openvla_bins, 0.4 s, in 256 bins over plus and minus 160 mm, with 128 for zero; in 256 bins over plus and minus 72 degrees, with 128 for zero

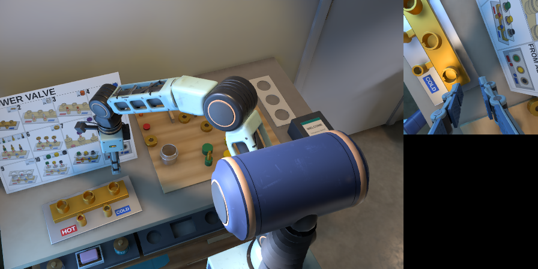R -262 88 1275, -8 61 79, -22 -78 58, 31. Base. Camera 1193, 5 -61 -79

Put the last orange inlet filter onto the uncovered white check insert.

166 76 165 127 131 134 57 128 128 128
